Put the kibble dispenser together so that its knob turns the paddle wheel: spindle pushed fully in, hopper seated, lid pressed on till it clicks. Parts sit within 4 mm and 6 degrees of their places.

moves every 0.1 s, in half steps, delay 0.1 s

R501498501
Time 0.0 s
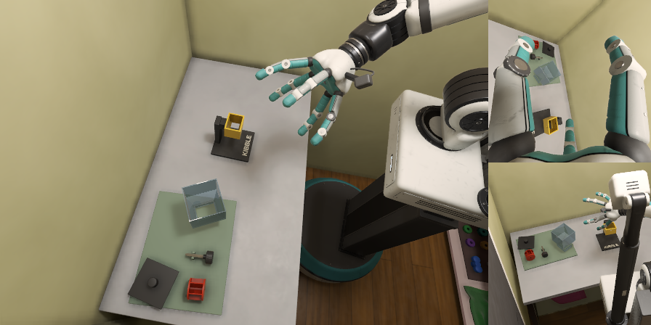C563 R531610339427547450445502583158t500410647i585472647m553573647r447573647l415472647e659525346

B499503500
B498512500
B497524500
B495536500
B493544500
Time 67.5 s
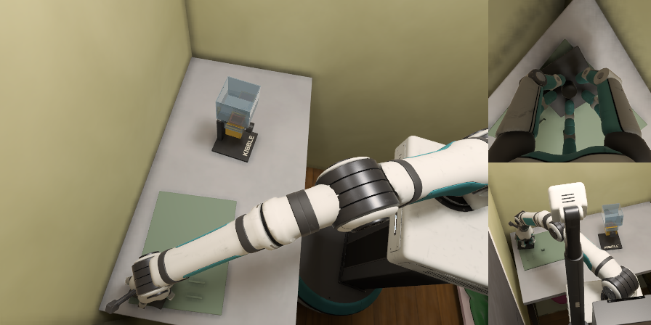C563 R450706260477597500528507596039t500476646i527491646m517523646r482525646l471490646e551596287

Rt500505500i496501500m498496500r502497500l503501500
Rt500503500i496501500m498496500r502497500l503501500
Rt500499500i496501500m497496500r502497500l504501500
Ri496501500m497496500r502497500
Rt500498500i496502500m497496500r502497500l504501500
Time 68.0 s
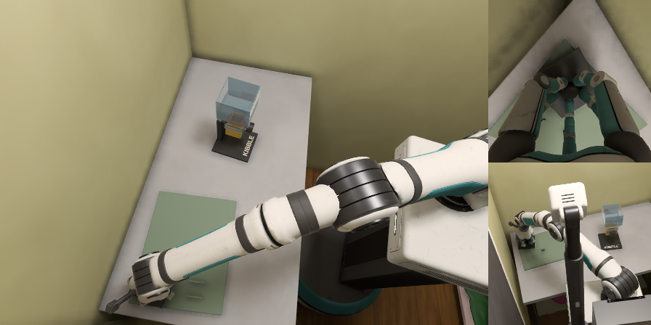C563 R450706260477597500528507596029t500480647i522493646m513518647r485521646l475492646e551596287

Ri496502500m497496500r503497500l504501500
Ri496502500m500500499r503497500l504502500
Ri495501500m501501500r503497500l504502500
Ri497501500r502496500l504502500
Rt500502499i497501498m499499499r501499499l501500499
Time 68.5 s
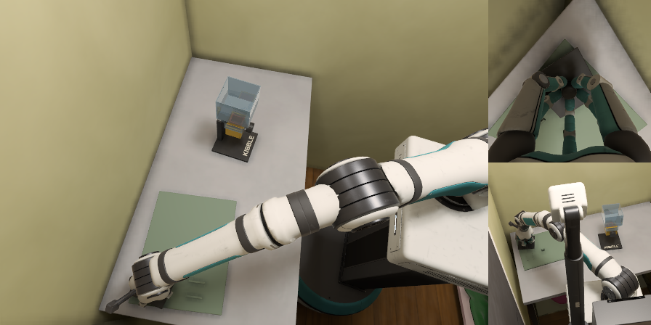C563 R450706260477597500528507596025t500479647i517494648m512516647r488517647l480494647e551596287

Rt500506497i491503495m494492496r505493496l508502496
Rt500512494i483505489m490486491r509487491l515505491
Rt500515492i477507485m487483488r513482487l521507487
R503486500m488484488
R503474503
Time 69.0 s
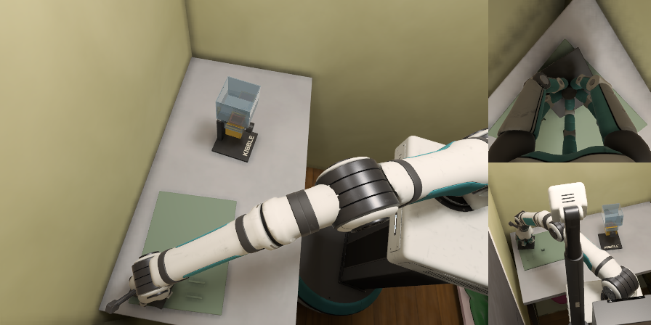C563 R450706260477597500528507596019t500482645i515495646m510514645r489515646l481494646e551596287

R510454513t500513493i479507487
R519434526499500501500
R529422545m489484489
R538424561
R544430573499498499500
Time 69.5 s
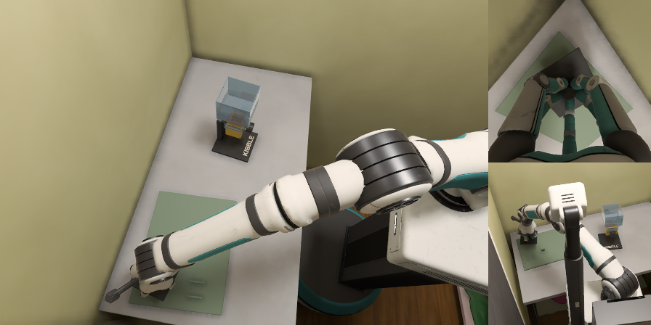C563 R455692267476597499528508596019t500482645i515495646m510514645r489515646l481494646e554581290

R547434575
R548438577
R547440578
R548444580
R550446581500498500500
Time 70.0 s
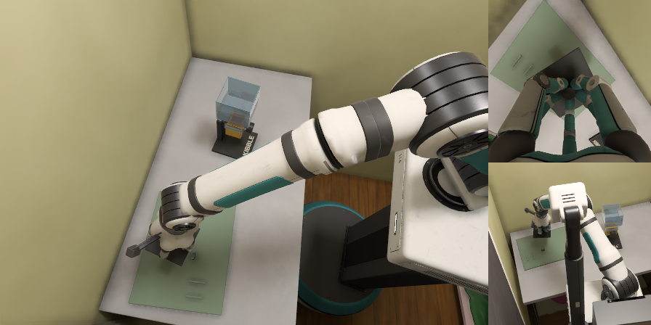C563 R468674289476597498528509596019t500482645i515495646m510514645r489515646l481494646e567556303

R551446582
R550448584
R549450582499500499500
R550452584
R551452585500498497500
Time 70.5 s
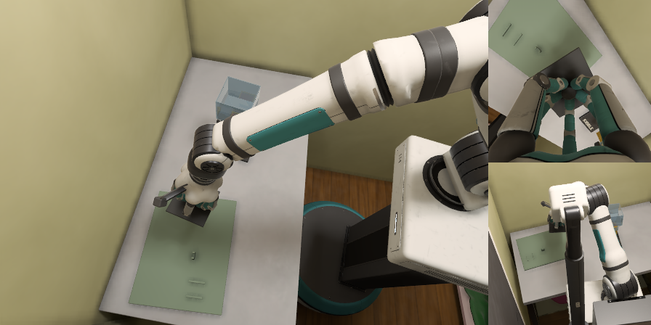C563 R481661311476597497526510596019t500482645i515495646m510514645r489515646l481494646e581542313

R551452585
R549452585
R549454585500500500500
R549456585
R549456588500498500500
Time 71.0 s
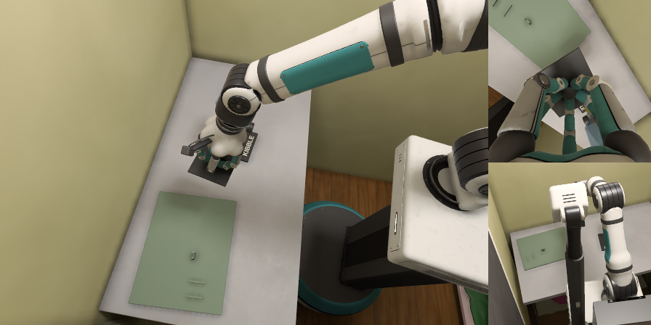C563 R494649334476597496525510596019t500482645i515495646m510514645r489515646l481494646e594534320

R549456588499498499500
R547458589
R546460591
R546460591500500500500
R540464585
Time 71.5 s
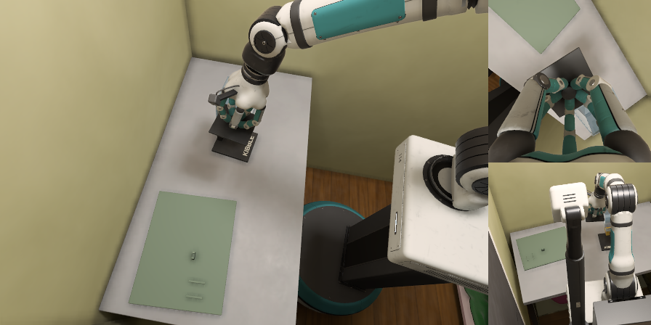C563 R506638358477597495524511596019t500482645i515495646m510514645r489515646l481494646e604530325

R531470580500498500500
R518482562
R508490541
R502494518i480506487l520508487
R503496506
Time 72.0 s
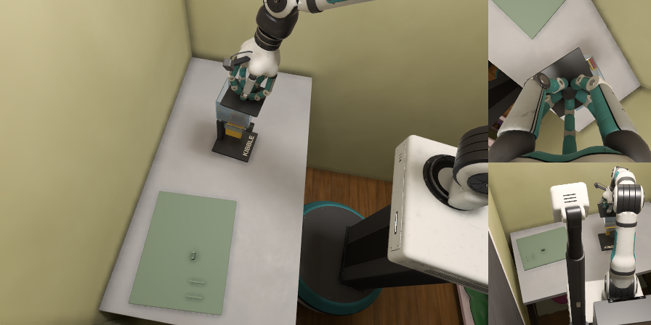C563 R510634372477597495523511597019t500482645i515495646m510514645r489515646l481494646e605530329

hold
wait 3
R501498499
R501500499
hold
hold
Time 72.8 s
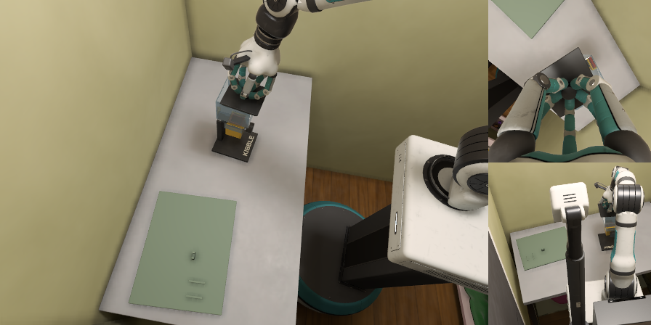C563 R510634372477597495524511597019t500482645i515495646m510514645r489515646l481494646e605530329

hold
R499498510501500499500
R493500521
R485506536503498497500
R483510544504498496500
R488514536504498496500
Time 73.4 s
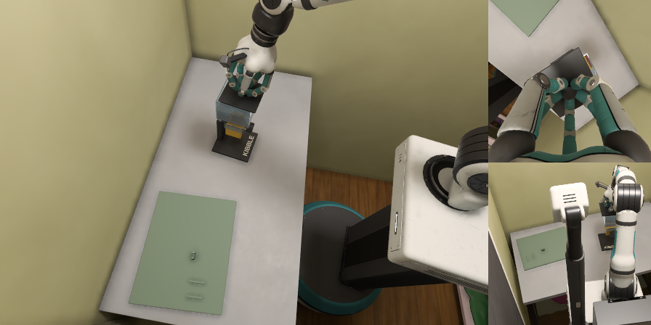C563 R508635377479598496523509597019t500482645i515495646m510514645r489515646l481494646e600533333

R495518520
R499518507
R501514501501500501500
R503512500
R503510500
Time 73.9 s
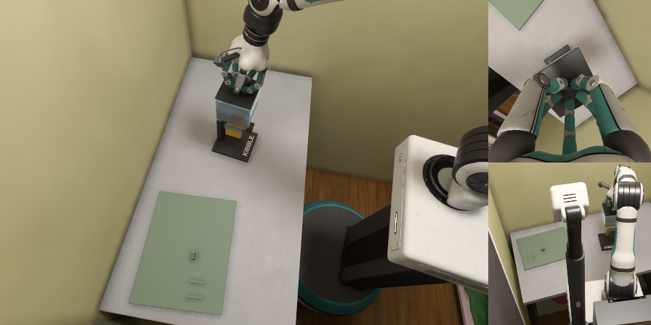C563 R506640381480598498522507597019t500482645i515495646m510514645r489515646l481494646e597535335

R503510500
R503508500t499513492m489484488l520507487
hold
hold
R503510500
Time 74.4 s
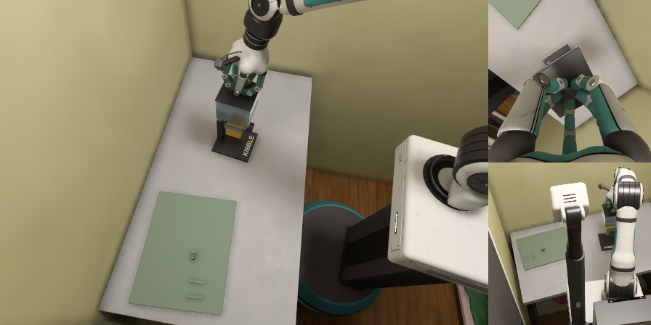C563 R506641381480598498522507597019t500482645i515495646m510513645r489515646l481494645e597535335

R503518500
R503526500t499513493i480506488r511483488l519507489
R503536500i479507486r512483488
R503542500
R503548500
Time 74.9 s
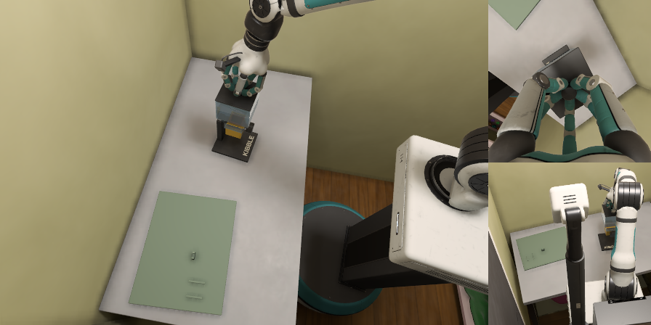C563 R506642381478598499522506597019t500482645i516495645m510513644r490515645l482494645e596535335

hold
hold
R501536499
R501524499
R501514499
R501506499
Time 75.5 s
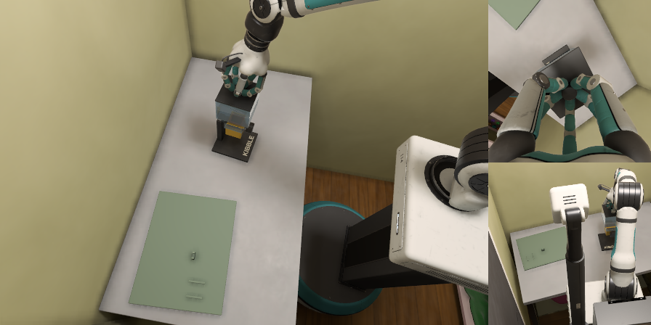C563 R506642381479598498522506597019t500482645i516494645m510513644r490515644l482493645e597536335

R501504499
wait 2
R503504500t500507497i489504494m494492495r506491495l510504495
R503502500t500499500i499500500m500499500r500499500l501500500
Ri501500500m500501500r500501500l499500500
R501502499
Rt500500499i500500499m500500499r500500499l500500499
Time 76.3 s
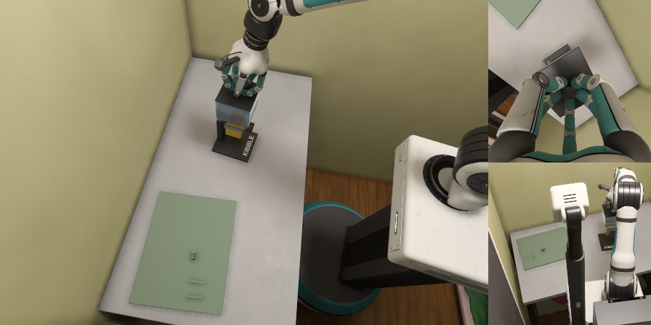C563 R506642381480598498522507597023t500480645i518494646m511515645r489517645l480493645e597535335

Rt500499500i501500500m501501500r499501500l499500500
Rt500495500i505498500m503504500r497504500l495498500
R503498500t500489501i512496500m507510501r493508501l490497501
R503488500t500487501i514496500m508512501r491511501l487496501
R503476500t500487501i514496501m508512502r491512501l483495501
R504456501t500489501i512496501m507511502r493510501l487496501
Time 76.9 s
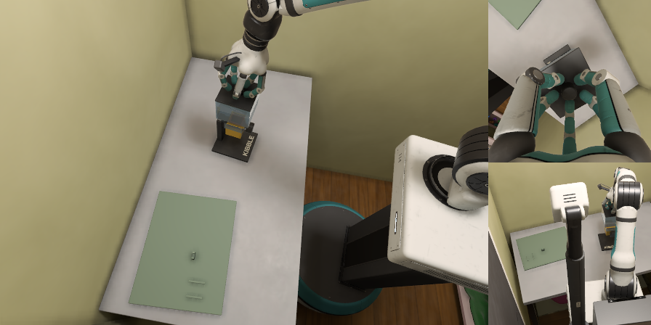C563 R506642381480598498522507597042t500470646i527491646m517523645r483524646l472490646e597535335

R506440500501500501500t500491500i509497500m506508500r495507500
R514440494506502508500t500495500i506498500m504505500l497499500
R525450488512502514500m502503500
R536466482516504518500
R541480478517504522500
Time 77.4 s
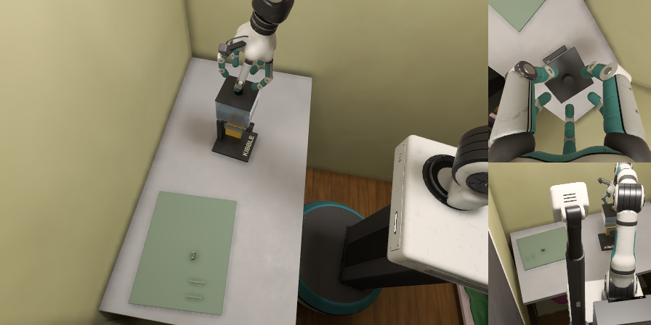C563 R509627380473596504523502597069t500457647i540487646m525534647r475534646l459487647e610528327

R543486478520504525500
R543488478520506525500
R539488479519506524500
R534490482517504519500
R524494490512502514500
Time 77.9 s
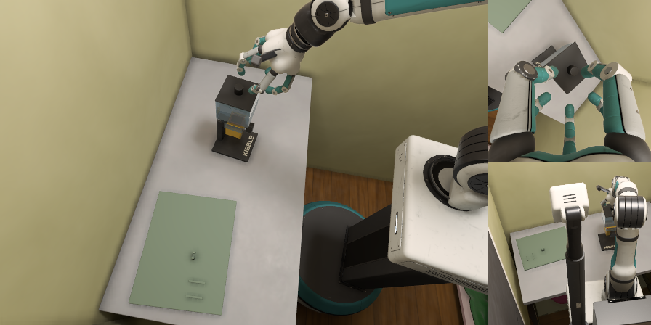C563 R519624374453586523529490595069t500457647i540487646m525535647r475534646l459487646e629524315

R515496495506500508500
R508498500
hold
hold
hold
hold
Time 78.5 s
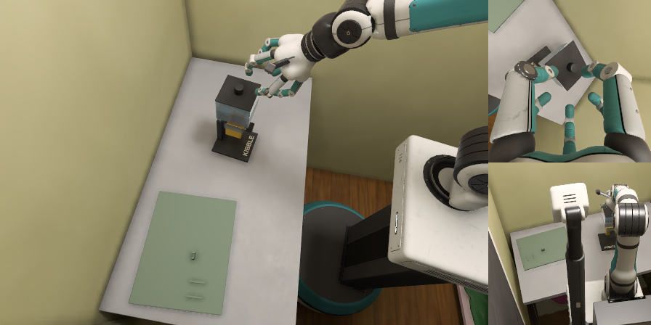C563 R521623373449582526529488595069t500457647i540487646m525535647r475534646l459487646e632524313

hold
R503500503
hold
hold
hold
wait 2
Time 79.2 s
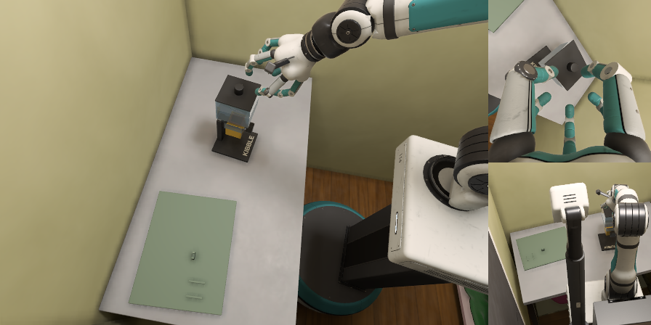C563 R521623373449582526529488595069t500457647i540487646m525535647r475534646l459487646e632524314

hold
hold
hold
hold
hold
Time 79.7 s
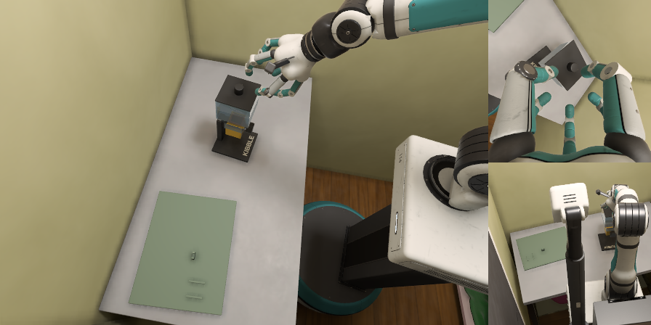C563 R521623373449582526529488595069t500457647i540487646m525535647r475534646l459487646e632524314

done
